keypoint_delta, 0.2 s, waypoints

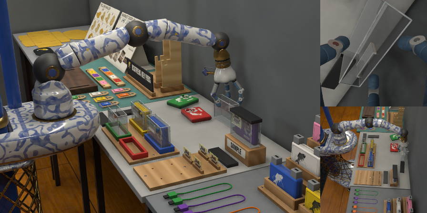R 249 687 1868, 15 99 7, 90 -17 40, 76, tips 0 -46 147, 40 23 147, -40 23 146. Base. Camera 780, -1 35 94, 100 4 0

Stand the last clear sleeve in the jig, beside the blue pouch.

R499501500517497507483504492t500511500i490494500m510494500 B500500500
